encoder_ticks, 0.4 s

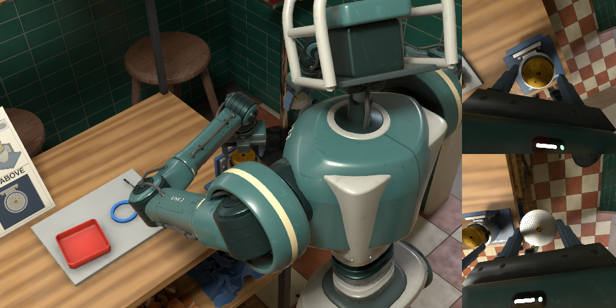R joints 38 61 -40 117 -119 89 38, 447 -300 190, 28 2 -96, 8 -100 0, 68. L joints 60 6 -78 94 48 -85 -139, 432 -90 141, 24 -20 -95, -64 -77 0, 79. Torso joints 478. Base. Camera -403 612 1172, 57 -45 -69, -66 -75 -5
2484,2743,1591,3378,689,3058,2480,68,2727,2120,1164,3112,2595,1077,471,79,478,0,0,2048

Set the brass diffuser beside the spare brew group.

2484,2743,1592,3378,689,3058,2480,58,2713,2123,1152,3101,2581,1098,468,79,478,0,0,2048
